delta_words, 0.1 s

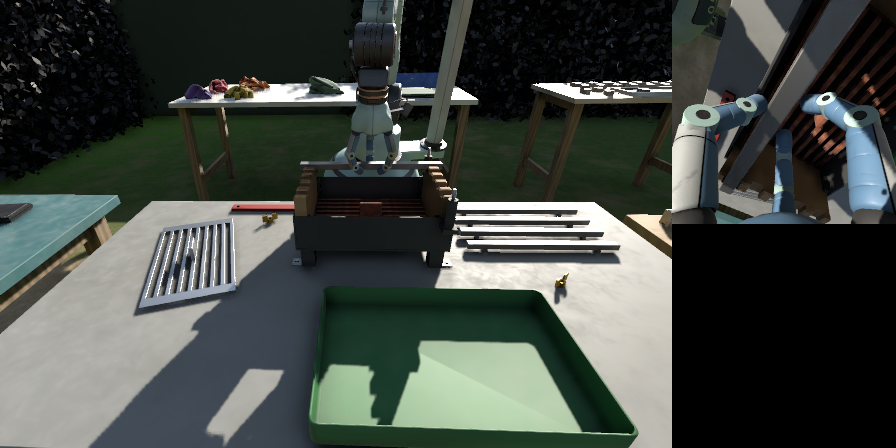R 74 283 755, 1 99 13, -5 13 -99, 38, tips 0 -27 146, 23 13 147, -23 14 146. Base. Camera 451, -1 50 87, 100 2 0

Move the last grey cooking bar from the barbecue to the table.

R right 0 close 12t500511500i491495500m509494500
